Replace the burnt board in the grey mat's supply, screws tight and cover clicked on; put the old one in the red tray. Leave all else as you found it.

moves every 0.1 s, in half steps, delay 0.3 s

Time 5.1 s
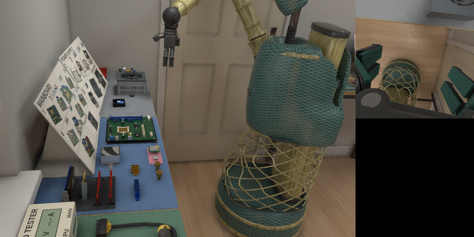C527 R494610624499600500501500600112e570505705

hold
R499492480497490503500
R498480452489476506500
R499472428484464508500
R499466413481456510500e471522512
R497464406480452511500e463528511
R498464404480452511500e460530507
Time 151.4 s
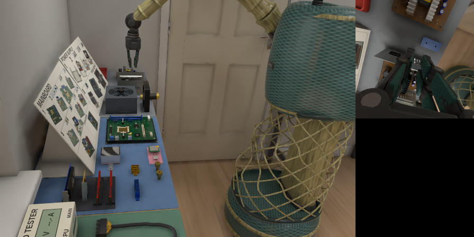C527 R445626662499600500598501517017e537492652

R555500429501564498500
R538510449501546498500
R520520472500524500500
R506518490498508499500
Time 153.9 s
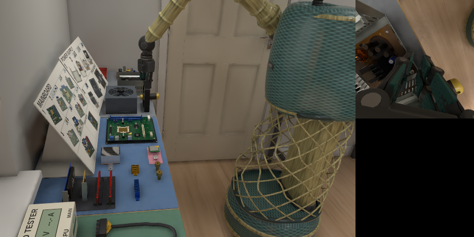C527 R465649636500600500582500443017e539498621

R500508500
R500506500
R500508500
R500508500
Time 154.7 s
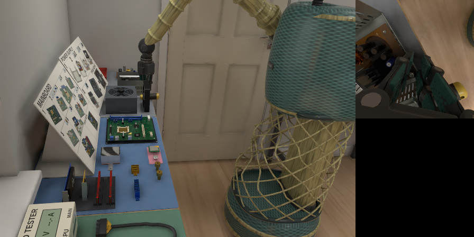C527 R464652636500600500582500443017e537500621

hold
hold
hold
hold
R503498499
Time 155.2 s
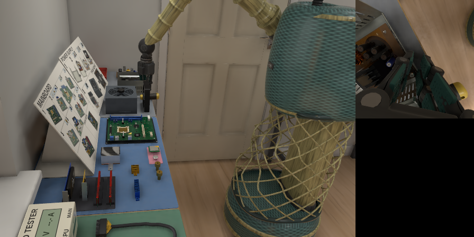C527 R464652636500600500582500443017e537500621

R501496498500500500483
hold
hold
R502500501
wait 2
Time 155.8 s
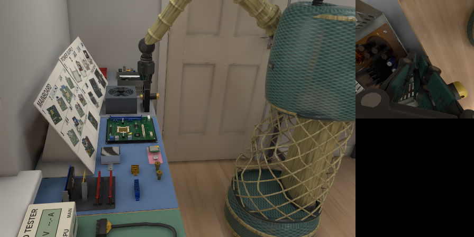C527 R464651636500600500582500443008e538500621

hold
R500500500501494498500
R499498502501486498500
R499498502500484500500
R499498502500486500500
R500494500500490500500
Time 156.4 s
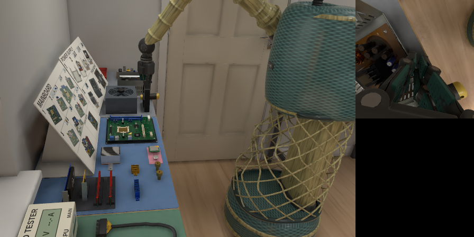C527 R464652636500600500583500444008e537500621

R500490500
R500488500
R500490500
hold
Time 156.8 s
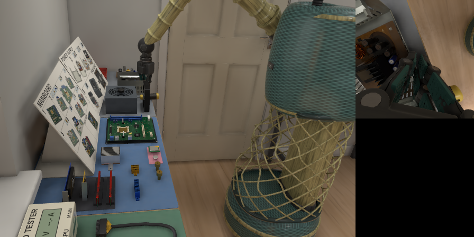C527 R464651637500600500588500453008e537499623

hold
hold
R501472498500504500500
R503444499500508500500
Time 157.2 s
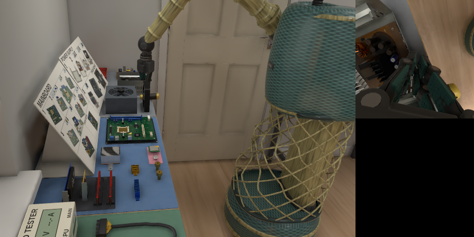C527 R464649637500600500589500453008e538498623

R503418497500510500500
R502410501500512500500
R498416516500512500500
R494432536501510498500
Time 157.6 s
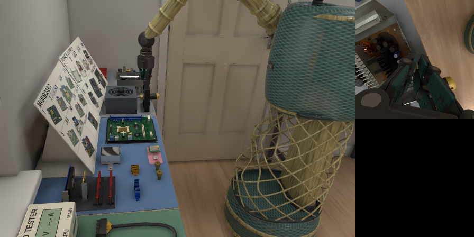C527 R464641637500600500587500450008e541494622

R487462564
R480490587500502500500
R478502597
R479502599
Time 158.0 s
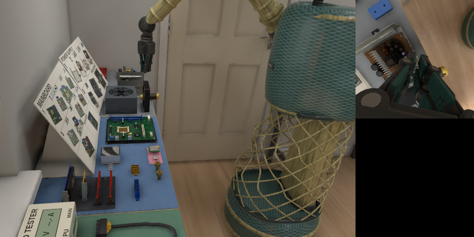C527 R463624642500600500582500443008e549485621

R481502598
R482502596
R478502595e481514568
R481504594
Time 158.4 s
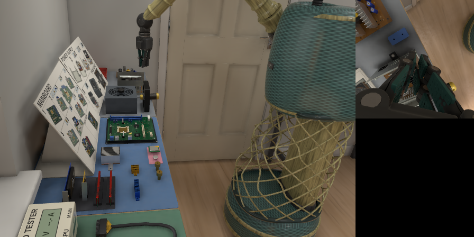C527 R459624663500600500582500443008e544486634

R481510588
R483520577
R490532546
R498538514
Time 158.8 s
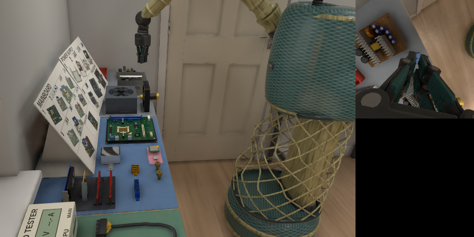C527 R454625684500600500582500443008e540489649

R501524498
hold
hold
hold
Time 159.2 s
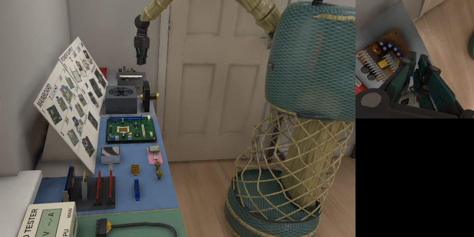C527 R452632693500600500582500443008e536495657

R499516497
R498532495
R498538495
R497534497
